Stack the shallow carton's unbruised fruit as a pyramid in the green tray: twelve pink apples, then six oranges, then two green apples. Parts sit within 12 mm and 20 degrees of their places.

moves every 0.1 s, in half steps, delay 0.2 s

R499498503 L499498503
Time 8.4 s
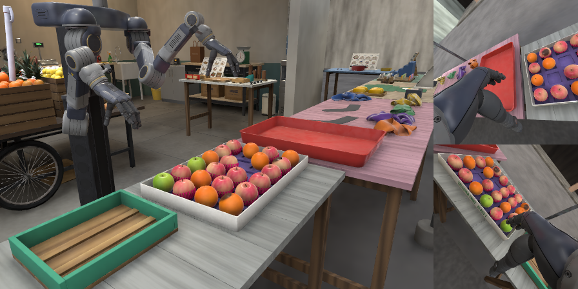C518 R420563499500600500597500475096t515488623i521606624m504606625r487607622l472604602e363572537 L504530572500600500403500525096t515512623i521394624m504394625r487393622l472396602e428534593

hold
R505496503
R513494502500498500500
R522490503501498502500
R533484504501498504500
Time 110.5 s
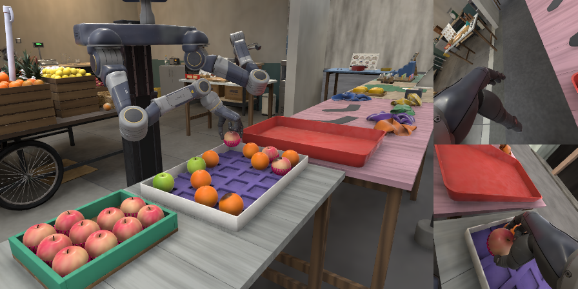C518 R512590554505600503600495508039t515511624i516586626m506544567r490540559l479540554e429563499 L538548685500600499468499405096t515512623i521394624m504394625r487393622l472396602e544543605

R424464403501532502500e424504472
R423478399501536502500i500482499m500501498r499501499l500501498e415510479
R422488397501538502500e410514489
R422494397499540503500e409514498
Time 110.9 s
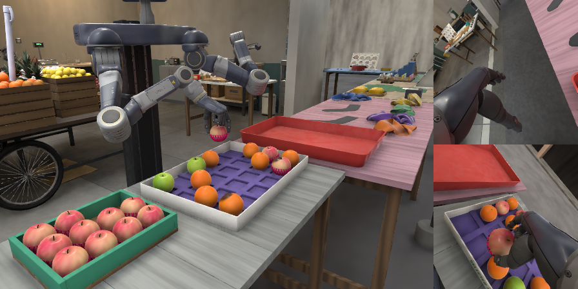C518 R500580536505600502599495488039t515511625i516586626m506544564r490541557l479541552e416562491 L538548685500600499468499405096t515512623i521394624m504394625r487393622l472396602e544543605

R420500398499540504500t502519498r500502499e410514506
R420502398501542504500e412512514
R422502397501544502500e416512519
R422502397499544503500e423508521
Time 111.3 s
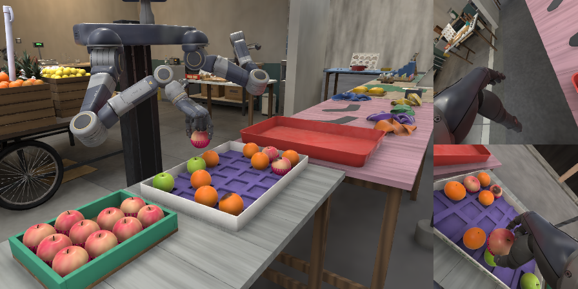C518 R481579511504600501590497456040t515511625i514586625m506545563r490543556l478542551e396565490 L538548685500600499468499405096t515512623i521394624m504394625r487393622l472396602e544543605

R420502398499544503500e432506524
R422502397501544502500e441504526
R422502397501542504500e451502522
R422502397499542504500e457498518
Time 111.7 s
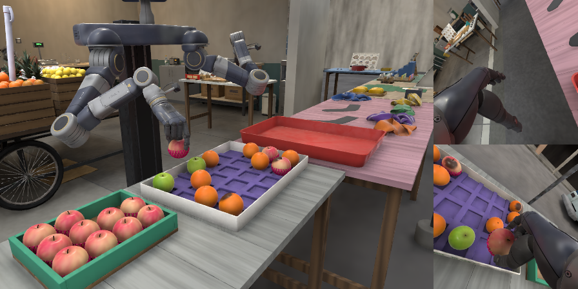C518 R465579488504600500571498429040t516511625i514586625m506545563r490543556l478542551e378568496 L538548685500600499468499405096t515512623i521394624m504394625r487393622l472396602e544543605

R423502399499542503500e464496514
R423502399499540503500t500518498i502481499e470494510
R423504399501540502500e475492506
R423508399500538500500e478490505
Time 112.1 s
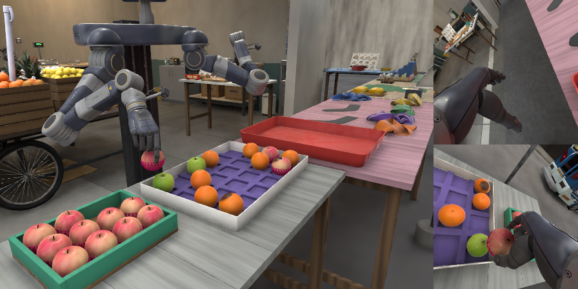C518 R448580465502600500545499411040t516511625i514586625m506545563r490543556l478542551e368568500 L538548685500600499468499405096t515512623i521394624m504394625r487393622l472396602e544543605

R423512399498536501500e484492503
R424522401499532503500e488494502
R430532407499530503500e494494500
R442544424498524501500e497502503
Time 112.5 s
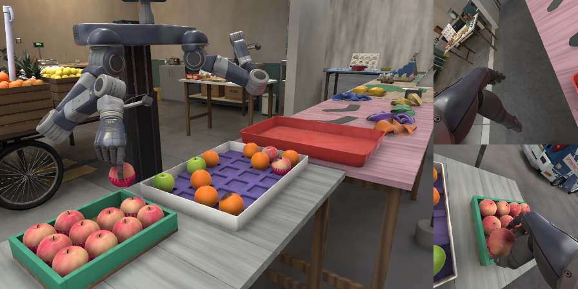C518 R431583443501600500518500402040t515511625i515586626m506545563r490543556l478542551e363566502 L538548685500600499468499405096t515512623i521394624m504394625r487393622l472396602e544543605

R457550445498518501500e500508506
R476544470498510501500
R490530489
R497516499
